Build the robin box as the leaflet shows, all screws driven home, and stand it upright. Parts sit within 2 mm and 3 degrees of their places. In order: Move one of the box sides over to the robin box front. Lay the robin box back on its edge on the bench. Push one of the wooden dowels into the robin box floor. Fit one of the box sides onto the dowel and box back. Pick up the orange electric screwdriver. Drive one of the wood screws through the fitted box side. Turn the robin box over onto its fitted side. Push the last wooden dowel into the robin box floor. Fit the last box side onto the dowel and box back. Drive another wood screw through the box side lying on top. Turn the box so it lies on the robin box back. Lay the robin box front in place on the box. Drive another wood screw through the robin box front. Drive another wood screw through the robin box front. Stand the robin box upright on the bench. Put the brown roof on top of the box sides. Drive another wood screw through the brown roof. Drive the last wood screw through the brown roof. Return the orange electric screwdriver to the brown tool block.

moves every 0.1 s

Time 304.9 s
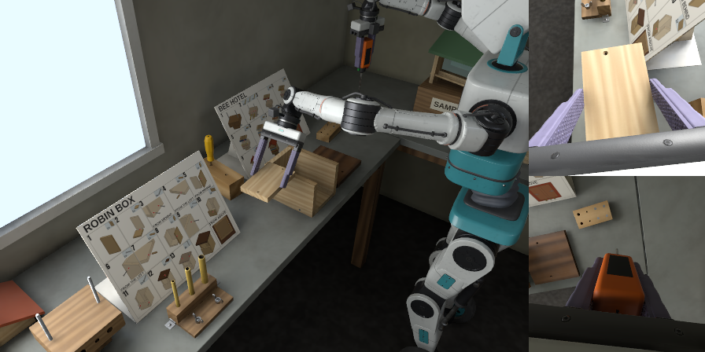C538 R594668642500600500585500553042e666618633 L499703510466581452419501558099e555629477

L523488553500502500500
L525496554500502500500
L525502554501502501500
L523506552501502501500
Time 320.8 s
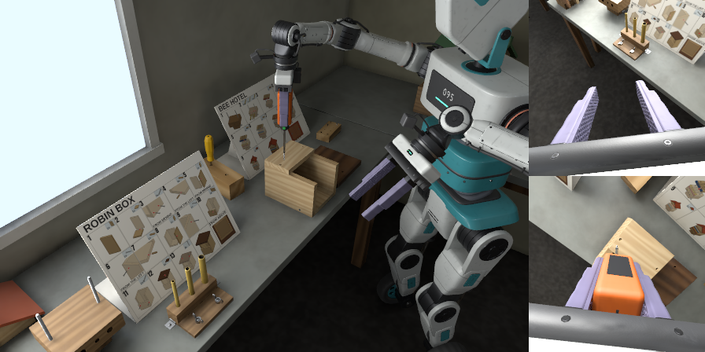C538 R511666532501600500514500599042e561618584 L548660426431571484478500598059e650621387

R493512507
R497509504
R500504501
hold
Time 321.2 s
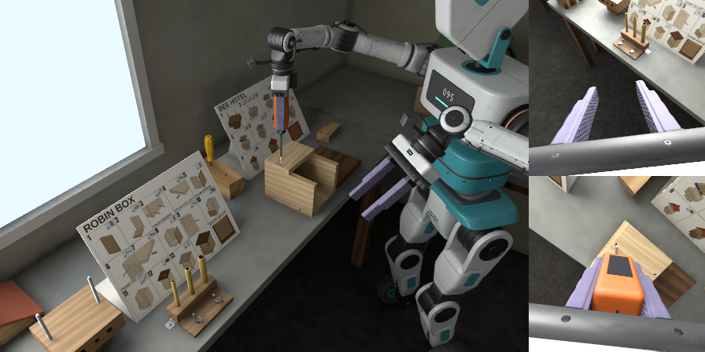C538 R510670534501600500514500599042e561620586 L548660426431571484478500598059e650621387

R500499500
hold
hold
R500501500
R500503500
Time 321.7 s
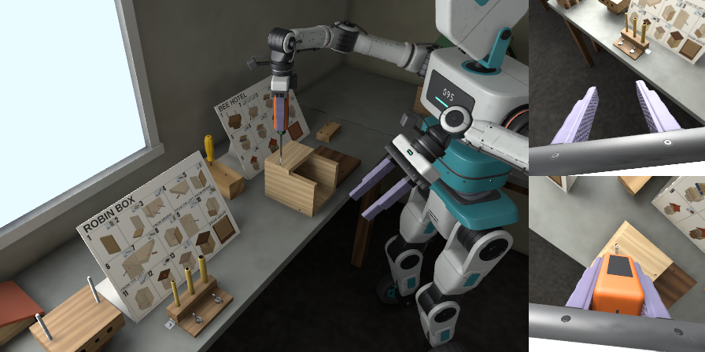C538 R510671534501600500514500599042e561620586 L548660426431571484478500598059e650621387

R500505500
R500505500
R500504500
R501504500
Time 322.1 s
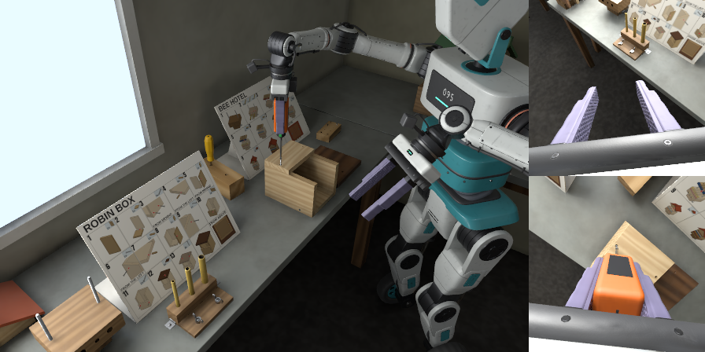C538 R509674534501600500514500599042e560621587 L548660426431571484478500598059e650621387

R501504499
R500504499
R500505500
R500504500
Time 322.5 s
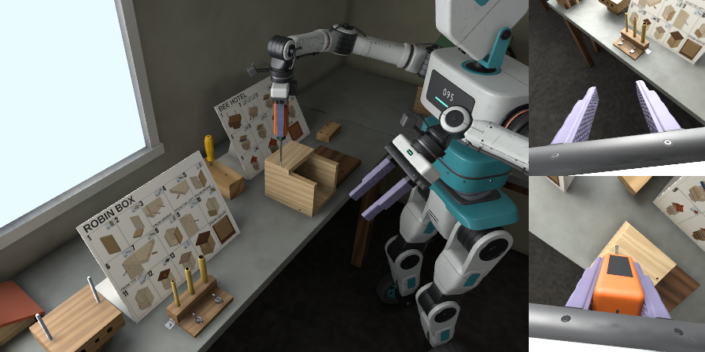C538 R509676534501600500514500599042e560622587 L548660426431571484478500598059e650621387

R500502500
hold
hold
R500502500
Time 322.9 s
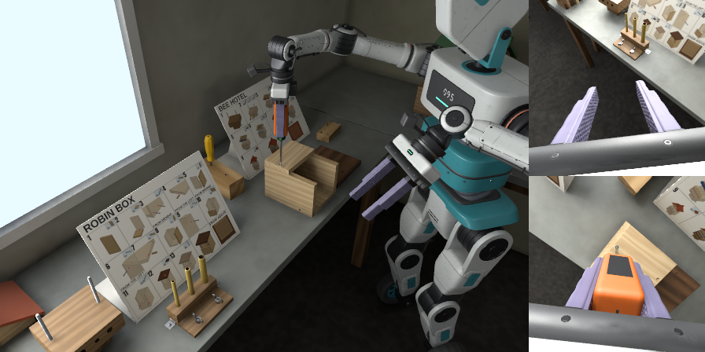C538 R509676534501600500514500599042e560623587 L548660426431571484478500598059e650621387

R500505500
R500507500
R500509501
R500510501
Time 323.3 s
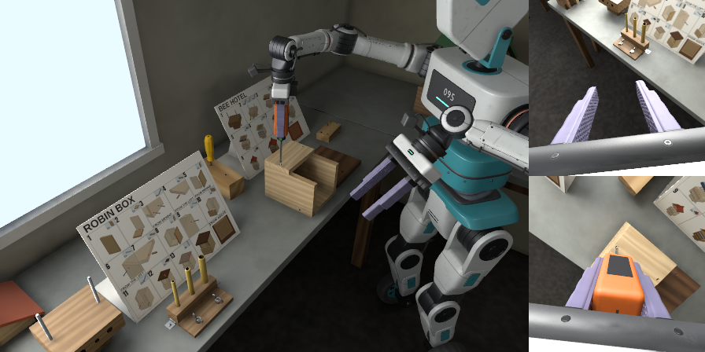C538 R510676534500600500514500599042e560623587 L548660426431571484478500598059e650621387

R500511501
hold
R500511500
R500512500
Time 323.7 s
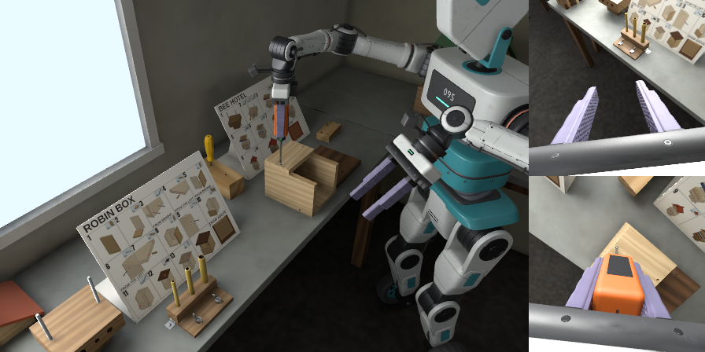C538 R509677534499600500514500599042e560623588 L548660426431571484478500598059e650621387

hold
hold
hold
hold
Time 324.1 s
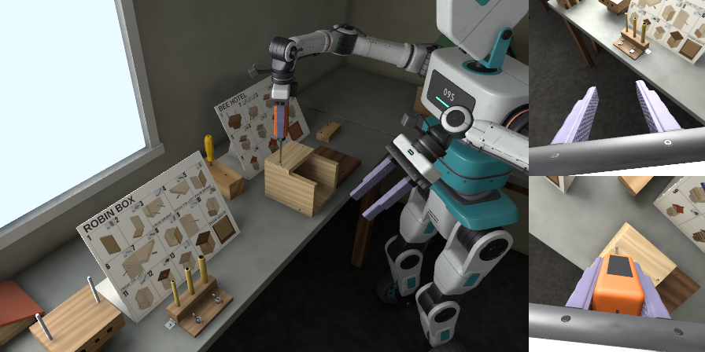C538 R509677534499600500514500599042e560623588 L548660426431571484478500598059e650621387

R500511500
R500512500
hold
hold
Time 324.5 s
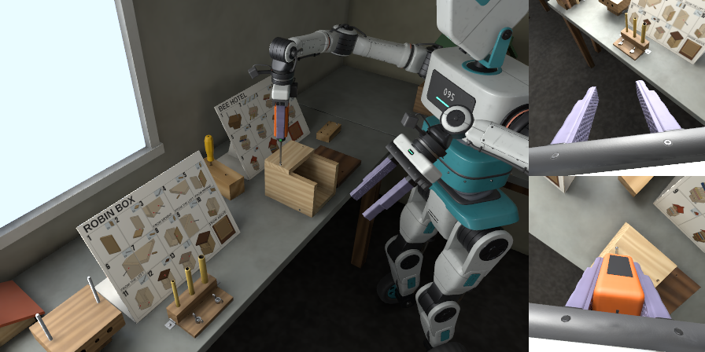C538 R509677534499600500514500599042e560623588 L548660426431571484478500598059e650621387

hold
hold
R501512500
hold
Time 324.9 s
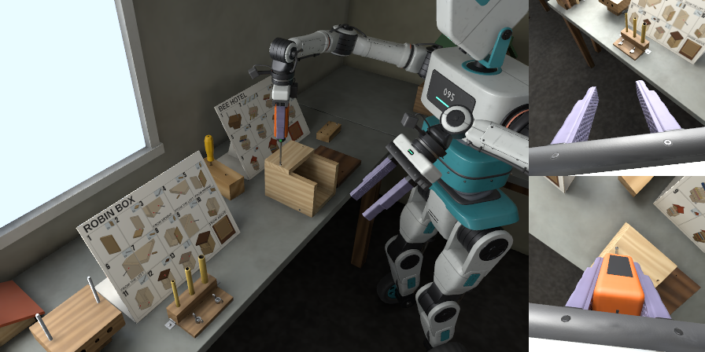C538 R510678534499600501514500599042e560623588 L548660426431571484478500598059e650621387

hold
R500511501499501498500
hold
hold
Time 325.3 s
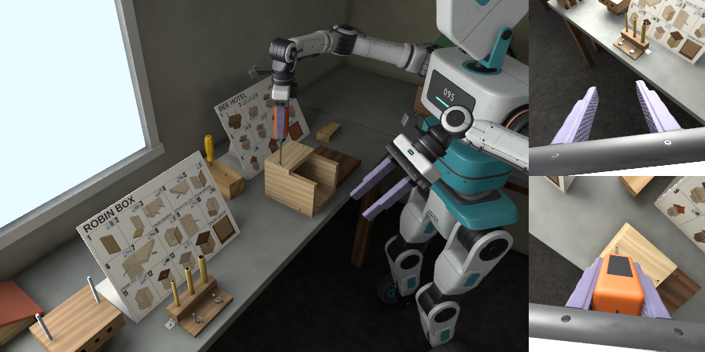C538 R510678534499600500514500599042e560624588 L548660426431571484478500598059e650621387

hold
hold
R500511500
hold
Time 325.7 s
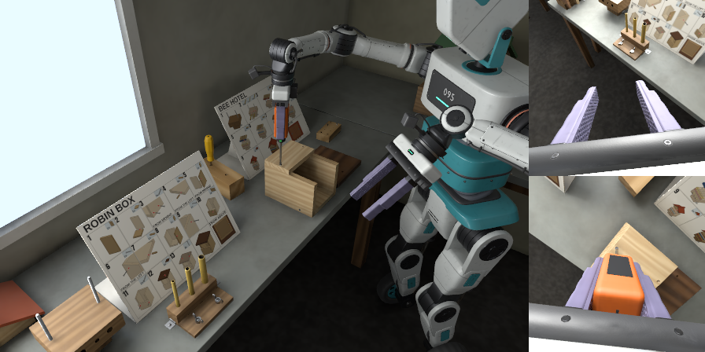C538 R509678534499600500513500599042e560624588 L548660426431571484478500598059e650621387

R500512500
hold
R500512500
hold
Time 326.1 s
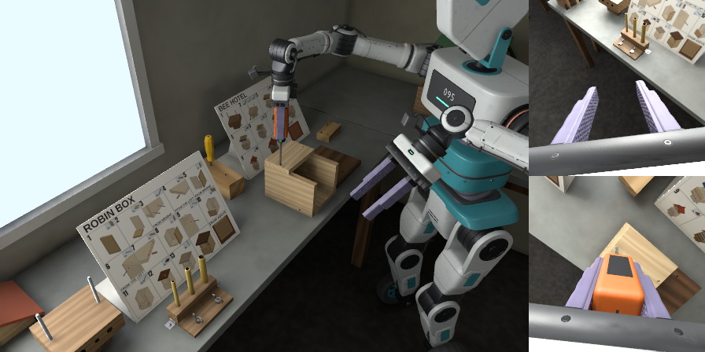C538 R509678534499600500513500599042e560624588 L548660426431571484478500598059e650621387

R500512500
R500513500
hold
hold
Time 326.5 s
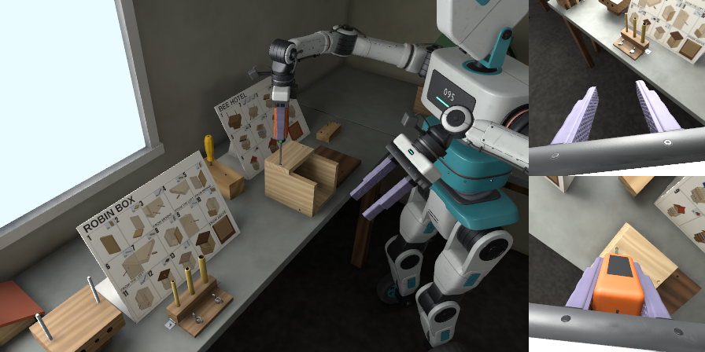C538 R510679534499600500513500599042e560624588 L548660426431571484478500598059e650621387

hold
hold
hold
R500512500
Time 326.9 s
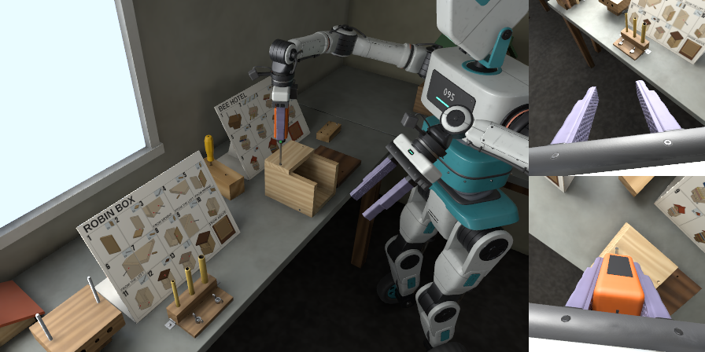C538 R509679534499600500513500599042e560624588 L548660426431571484478500598059e650621387

R500513500
hold
hold
hold
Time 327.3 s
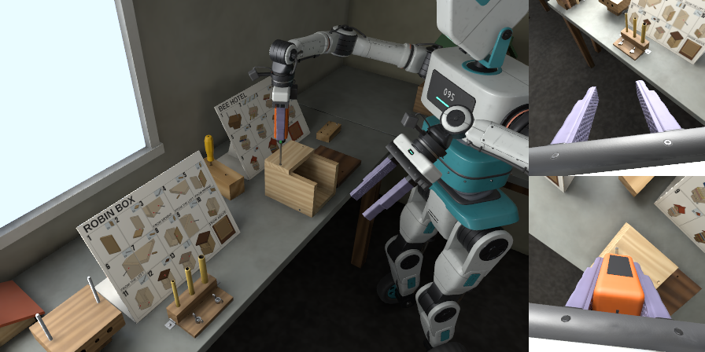C538 R509679534499600500513500599042e560624588 L548660426431571484478500598059e650621387

hold
hold
R500512500
R500513500
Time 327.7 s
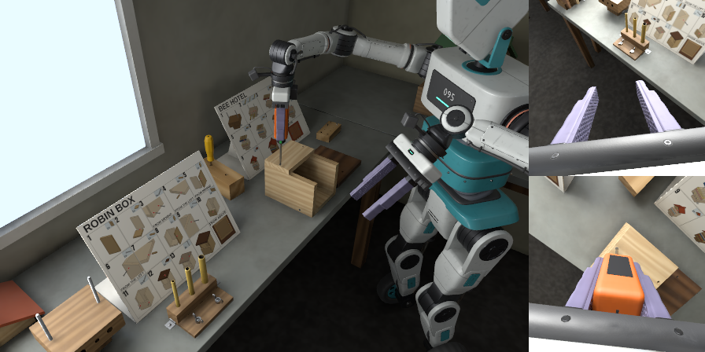C538 R509679534499600500513500599042e560624588 L548660426431571484478500598059e650621387

hold
hold
hold
hold
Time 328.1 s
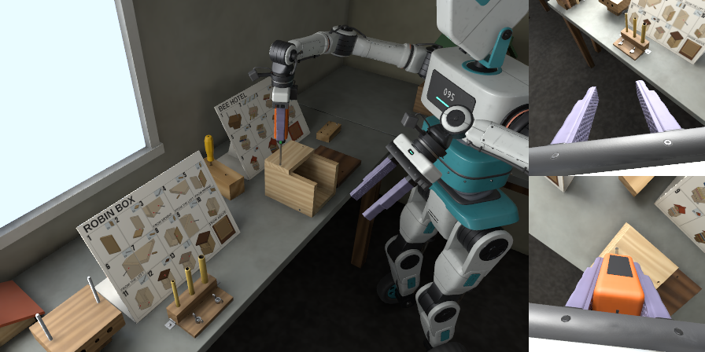C538 R509679534499600500513500599042e560624588 L548660426431571484478500598059e650621387

hold
R500513500
hold
hold
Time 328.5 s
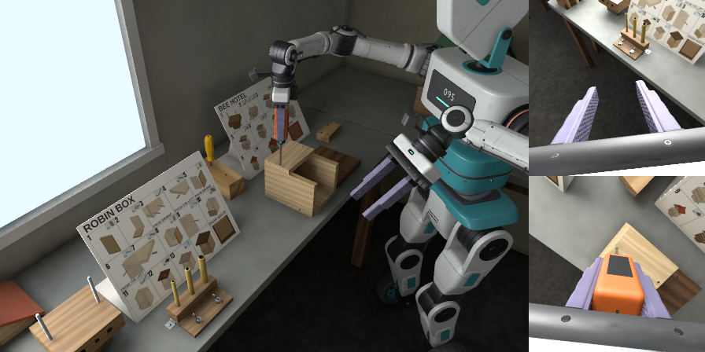C538 R510680534499600500513500599042e560624588 L548660426431571484478500598059e650621387

hold
hold
hold
hold
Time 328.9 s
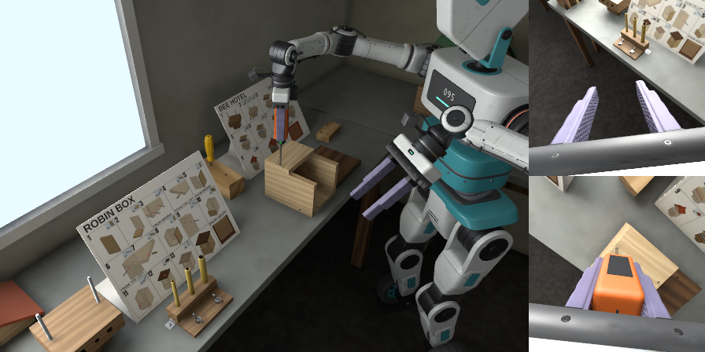C538 R509680534499600500513500599042e560624588 L548660426431571484478500598059e650621387

R500513500
hold
hold
hold
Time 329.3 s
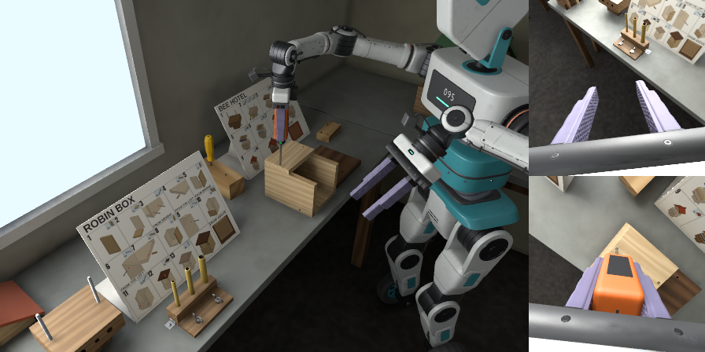C538 R510680534499600500513500599042e560624588 L548660426431571484478500598059e650621387

hold
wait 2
R500504500
R500495500
R500481500
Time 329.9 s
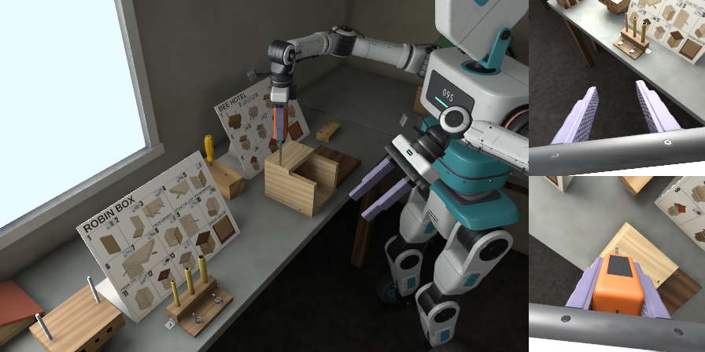C538 R509678534501600500514500599042e560624588 L548660426431571484478500598059e650621387

R501469500
R501471500
R500481500
R499490500
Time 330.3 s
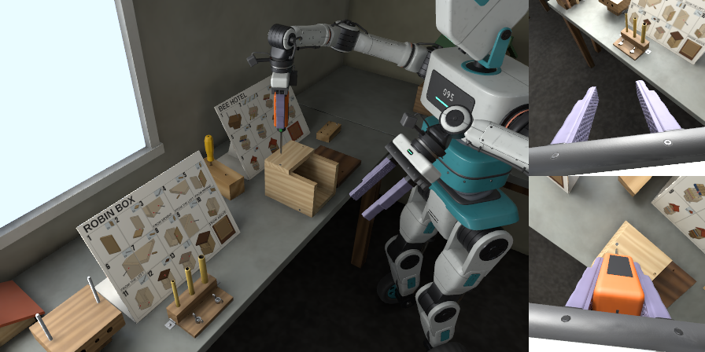C538 R509668534501600500514500599042e561619586 L548660426431571484478500598059e650621387

hold
hold
hold
R508500512
R516500525
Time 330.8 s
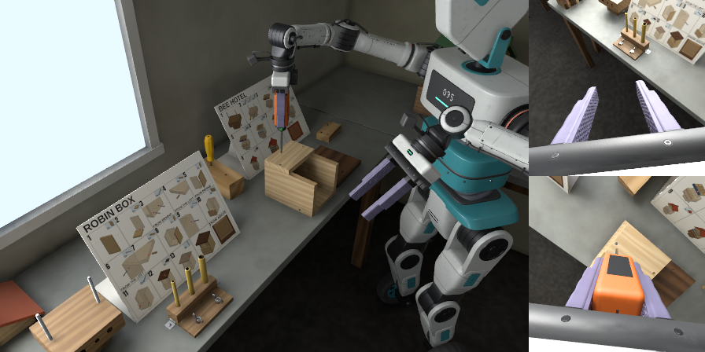C538 R511668536501600500514500599042e561619588 L548660426431571485478500598059e650621387

R523500538499499500500
R529502547499499499500
R532506550
R532509551500500498500
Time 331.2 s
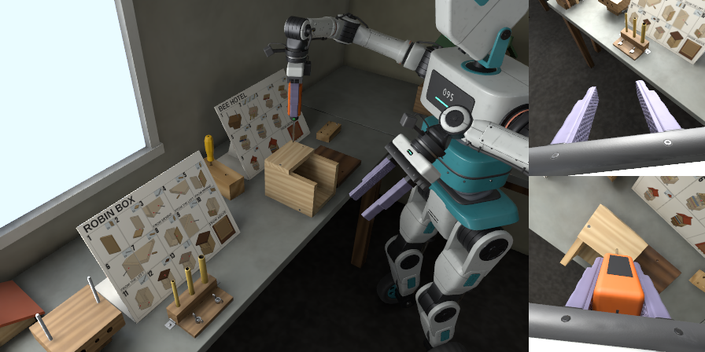C538 R523669555500600499514501599042e568622613 L548660426431571485478500598059e650621387

R531512551500499498500
R530515550
R529518550
R528521550500500499500
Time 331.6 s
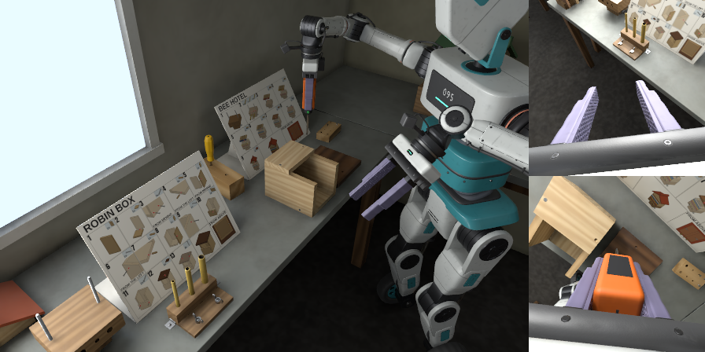C538 R536676577501600498513502599042e582629634 L548660426431571485478500598059e650621387

R526522550
R525523550500500499500
R525523550
R524522550
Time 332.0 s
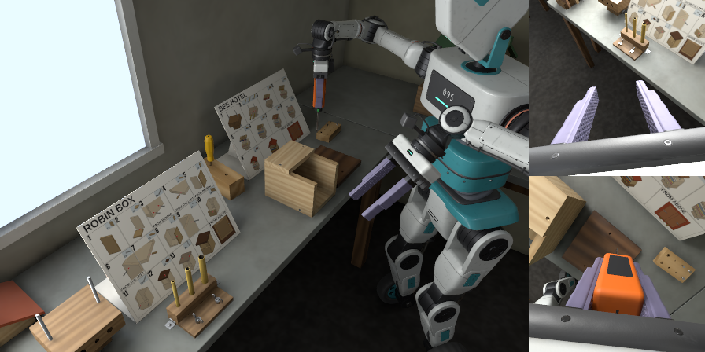C538 R548687599501600498513502599042e602636649 L548660426431571485478500598059e650621387

R523521551
R523520552501501500500
R523517552
R522514553501501500500e545511506
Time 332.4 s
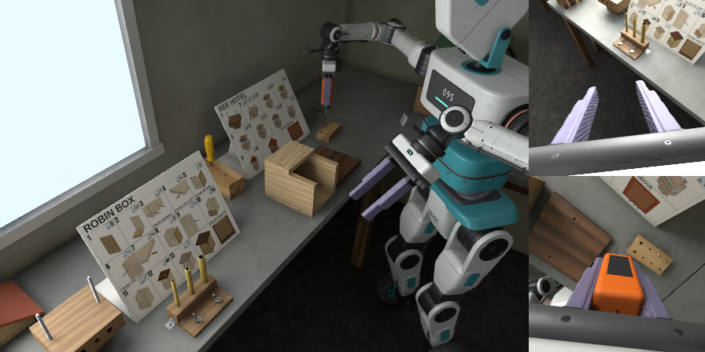C538 R559696622501600498514502599042e625641656 L548660426431571485478500598059e650621387

R521511554502501501500e542512503
R520508551e537508501
R516505540501501500500e525506499
R511502528e516505499
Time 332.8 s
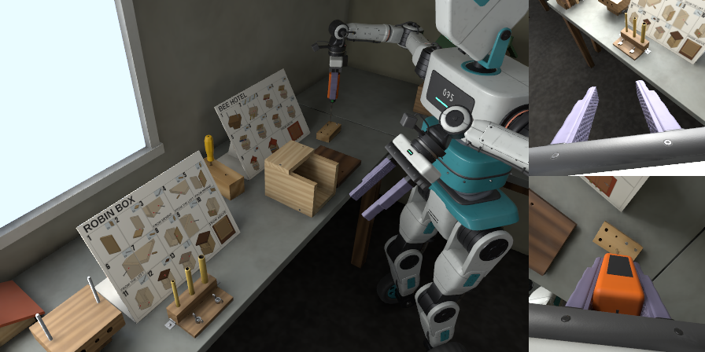C538 R568701644500600499515501599042e641645656 L548660426431571484478500598059e650621387

R505500514e506501499
R501500504501500500500e501500500
R500499500e499499500
hold
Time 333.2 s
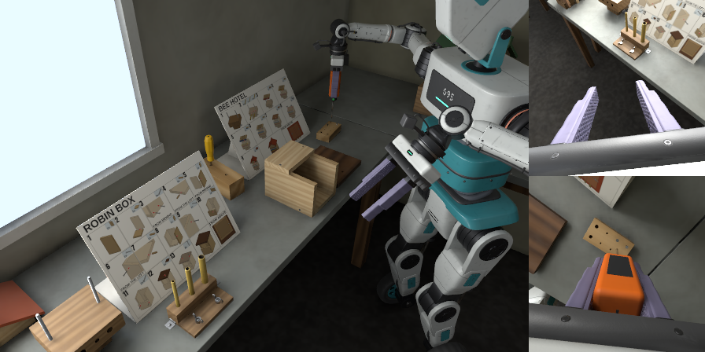C538 R570701648500600500515500599042e643646656 L548660426431571484478500598059e650621387

hold
R494507500
R489514501
R492515501
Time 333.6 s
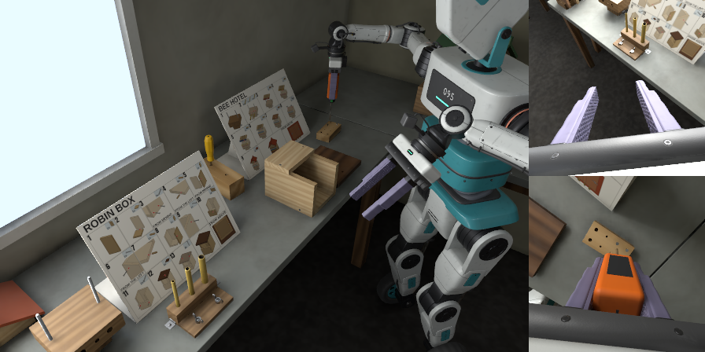C538 R567704648500600500515500599042e641645656 L548660426431571484478500598059e650621387

R496511500500500500500
hold
R500500500
hold
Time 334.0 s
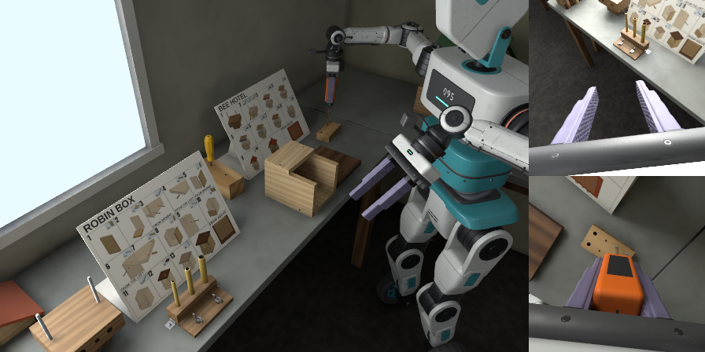C538 R566708648500600500515500599042e640645656 L548660426431571484478500598059e650621387

hold
R501500500
R501501500
R501503500
R501504500
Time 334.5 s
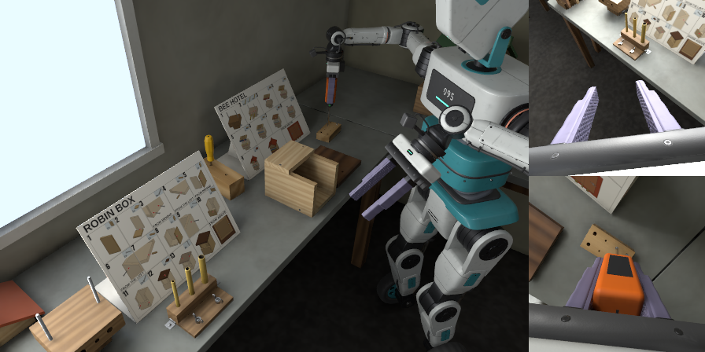C538 R566708648500600500515500599042e641645656 L548660426431571484478500598059e650621387

R501505500
R501506500
hold
hold
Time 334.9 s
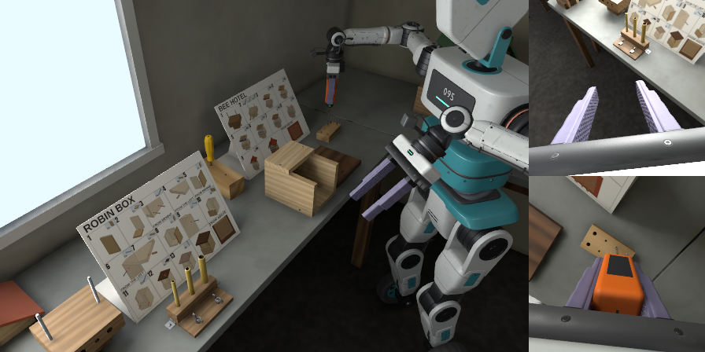C538 R566709648500600500515500599042e641645656 L548660426431571485478500598059e650621387

hold
hold
hold
hold
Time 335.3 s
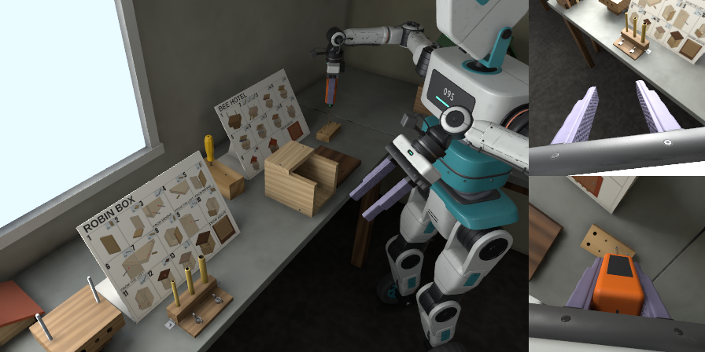C538 R566709648500600500515500599042e641645656 L548660426431571485478500598059e650621387

R500502501
R500499501
R500494500
R500488500
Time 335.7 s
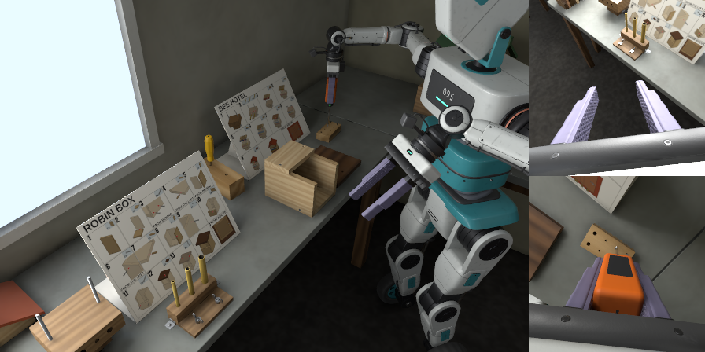C538 R566707648501600500515500599042e641645656 L548660426431571484478500598059e650621387

R500482500
R500478500
R501478499
R502479499e497503500
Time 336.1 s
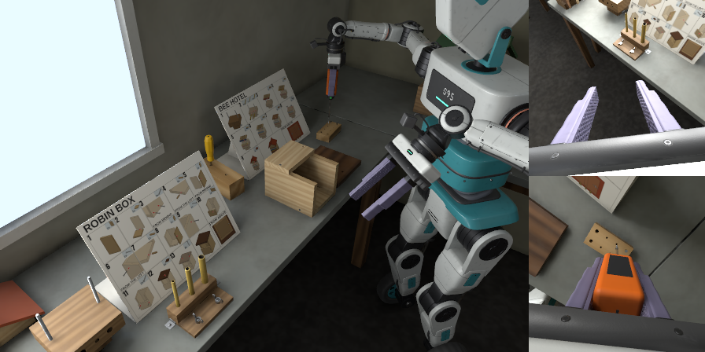C538 R567699648500600500515500599042e640644656 L548660426431571484478500598059e650621387

R506484499
R509489499
R507494499
hold
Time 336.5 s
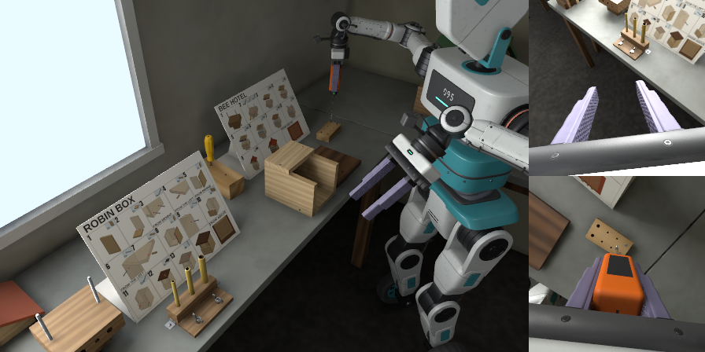C538 R569695648500600500515500599042e642645656 L548660426431571484478500598059e650621387

hold
hold
R495494490
R489488478499500500500
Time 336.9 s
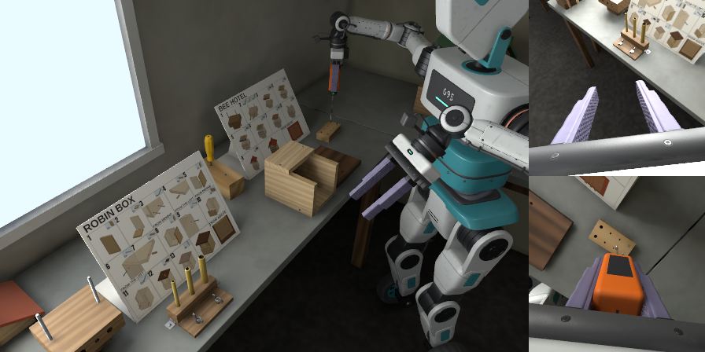C538 R568693645500600500515500599042e640645656 L548660426431571484478500598059e650621387

R483483466
R480480457499501500500
R479480453499501500500
R479481451498500501500
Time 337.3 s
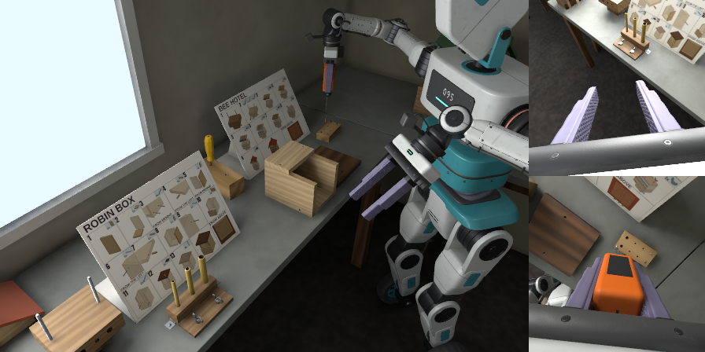C538 R559685626500600498516502599042e626641656 L548660426431571484478500598059e650621387

R479482450
R480482450
R480483450
R481483450
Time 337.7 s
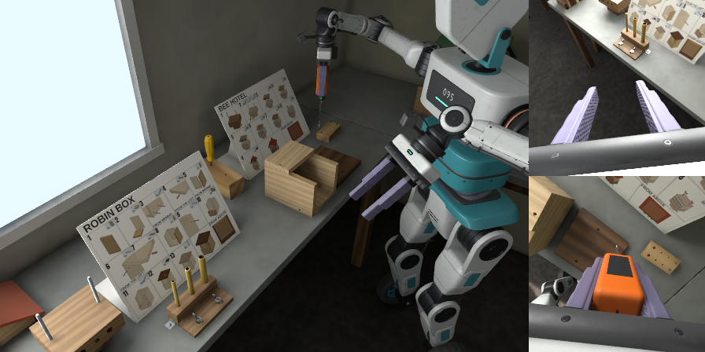C538 R549678603500600498516502599042e606637651 L548660426431571484478500598059e650621387

R481484450
R482484449e459486473
R482484449500500500500e461483469
R483484449e463482465
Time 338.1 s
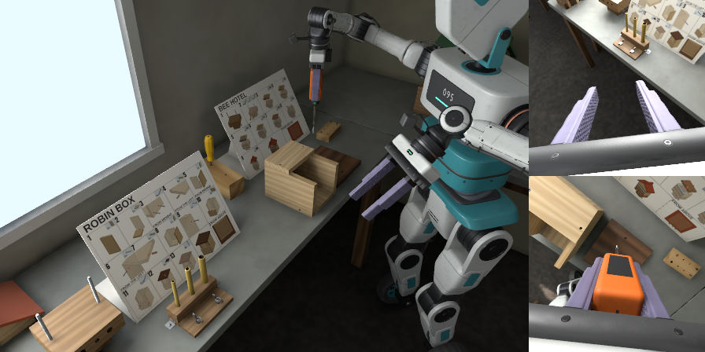C538 R541671581501600498516502599042e587630639 L548660426431571484478500598059e650621387

R484485450501500500500e467481463
R485486453e473478463
R489488463501499500500e483480471
R493491476e492481480
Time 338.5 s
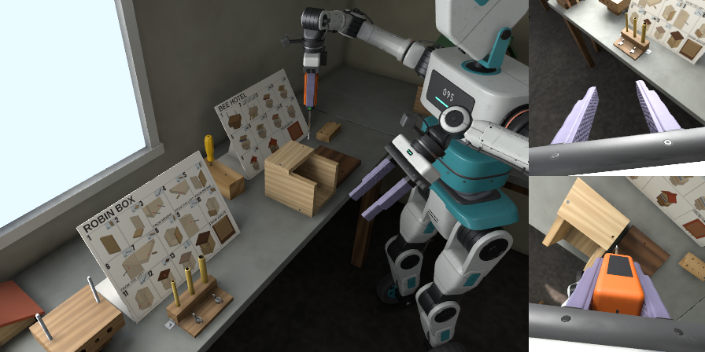C538 R534665562501600500515500599042e574621623 L548660426431571484478500598059e650621387

R497495488
hold
R500499501
hold
